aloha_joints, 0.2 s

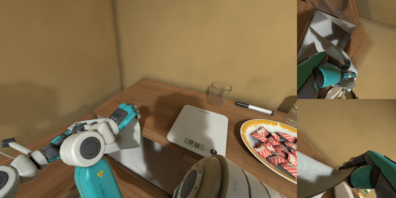R joints 27 -14 6 129 -94 -82 37, 291 -302 901, 3 -72 -69, -5 -70 72, 0, tips 9 31 80, 13 36 83, 2 36 82, -8 30 80, -18 32 72. L joints 58 -10 -41 61 90 -50 108, 400 -195 890, -5 -88 47, -15 47 87, 0, tips 10 -29 83, 14 -34 83, 3 -30 83, -8 -28 80, -18 -30 72. Torso joints 235. Head -60 33. Camera 106 -78 1144, 42 -73 -55, -87 -50 0
[1.007, -0.180, -0.718, 1.064, 1.572, -0.874, 1.892, 0.00, 0.010, -0.029, 0.083, 0.014, -0.034, 0.083, 0.003, -0.030, 0.083, -0.008, -0.028, 0.080, -0.018, -0.030, 0.072, 0.473, -0.251, 0.108, 2.251, -1.635, -1.435, 0.646, 0.00, 0.009, 0.031, 0.080, 0.013, 0.036, 0.083, 0.002, 0.036, 0.082, -0.008, 0.030, 0.080, -0.018, 0.032, 0.072, 0.235, -1.046, 0.576]

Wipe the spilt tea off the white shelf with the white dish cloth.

[1.033, -0.179, -0.728, 1.064, 1.586, -0.873, 1.918, 0.00, 0.012, -0.051, 0.072, 0.013, -0.021, 0.078, 0.003, -0.023, 0.080, -0.008, -0.029, 0.080, -0.018, -0.031, 0.072, 0.489, -0.228, 0.098, 2.263, -1.622, -1.435, 0.606, 0.00, 0.012, 0.042, 0.075, 0.013, 0.027, 0.078, 0.003, 0.032, 0.081, -0.008, 0.031, 0.080, -0.018, 0.032, 0.072, 0.235, -1.046, 0.577]
